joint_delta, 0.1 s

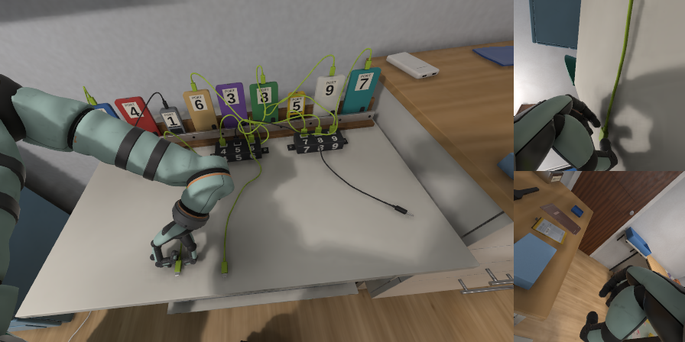R joints 157 83 -124 122 -132 139 -89, 445 -326 215, 0 0 -100, -1 -100 0, 15, tips 14 20 91, 14 59 92, 6 36 62. L joints 112 67 -114 127 -98 113 -47, 304 247 3, -54 -20 -82, 36 -93 -1, 11, tips 14 -23 90, 14 -56 91, 5 -36 63. Torso joints 120. Base. Head 16 33. Camera 235 25 436, 60 23 -76, 26 -96 -8

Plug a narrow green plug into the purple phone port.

R500500500500500500500501t501500500i500500500m500500500 L497499501501498496504501t499501500i500499501m500499500 B500500500 E500500
